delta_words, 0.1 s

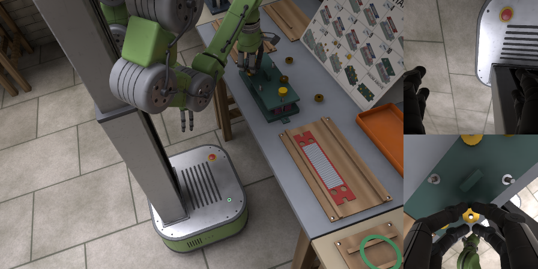R 58 705 807, 0 100 0, -44 0 -90, 4, tips 19 -11 145, 18 9 145, -18 9 144, -18 -10 144. L -251 1076 953, -27 96 5, 28 12 -95, 126, tips 18 74 147, 18 -74 147, -18 -74 147, -18 74 147. Base. Camera 1601, -12 78 61, 99 15 0

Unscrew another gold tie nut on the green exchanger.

R down 1 cw 30 open 6t500496502i500506502m500506502r500495502 L right 0 B500500500
